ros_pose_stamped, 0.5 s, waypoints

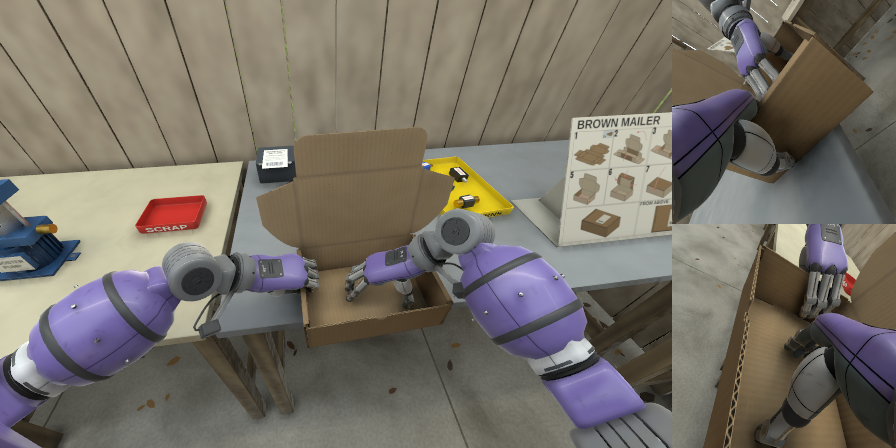R 494 44 796, 1 3 -100, -16 99 3, 96, tips 16 -8 122, 21 105 124, 4 104 126, -12 107 122. L 459 203 802, 40 -3 -92, -47 85 -24, 7, tips 15 -44 124, 20 -69 124, 5 -63 128, -12 -67 121. Base. Head 19 42. Camera 178 27 1276, 70 24 -67, 33 -95 0
right_pose: {position: {x: 0.4936, y: 0.0442, z: 0.7959}, orientation: {x: -0.080, y: 0.997, z: 0.014, w: 0.004}}
right_gripper: {position: 0.0960}
right_thumb: {thumb_x: 0.0164, thumb_y: -0.0078, thumb_z: 0.1223}
right_index: {index_x: 0.0214, index_y: 0.1054, index_z: 0.1244}
right_middle: {middle_x: 0.0038, middle_y: 0.1040, middle_z: 0.1257}
right_ring: {ring_x: -0.0124, ring_y: 0.1069, ring_z: 0.1219}
left_pose: {position: {x: 0.4590, y: 0.2028, z: 0.8024}, orientation: {x: -0.265, y: 0.942, z: -0.071, w: 0.194}}
left_gripper: {position: 0.0069}
left_thumb: {thumb_x: 0.0146, thumb_y: -0.0442, thumb_z: 0.1240}
left_index: {index_x: 0.0203, index_y: -0.0693, index_z: 0.1243}
left_middle: {middle_x: 0.0051, middle_y: -0.0629, middle_z: 0.1277}
left_ring: {ring_x: -0.0124, ring_y: -0.0675, ring_z: 0.1205}
base: {forward: 0.0000, left: 0.0000, turn_left: 0.000}
head: {pan: 0.331, tilt: 0.736}

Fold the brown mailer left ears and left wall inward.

right_pose: {position: {x: 0.4919, y: 0.0435, z: 0.7893}, orientation: {x: -0.084, y: 0.996, z: 0.004, w: 0.001}}
right_thumb: {thumb_x: 0.0156, thumb_y: -0.0081, thumb_z: 0.1223}
right_index: {index_x: 0.0214, index_y: 0.1056, index_z: 0.1243}
right_middle: {middle_x: 0.0053, middle_y: 0.1094, middle_z: 0.1256}
right_ring: {ring_x: -0.0123, ring_y: 0.1068, ring_z: 0.1219}
left_pose: {position: {x: 0.4610, y: 0.1995, z: 0.8020}, orientation: {x: -0.255, y: 0.950, z: -0.006, w: 0.180}}
left_gripper: {position: 0.0137}
left_thumb: {thumb_x: 0.0137, thumb_y: -0.0402, thumb_z: 0.1239}
left_index: {index_x: 0.0204, index_y: -0.0731, index_z: 0.1243}
left_middle: {middle_x: 0.0010, middle_y: -0.0666, middle_z: 0.1272}
left_ring: {ring_x: -0.0125, ring_y: -0.0714, ring_z: 0.1201}
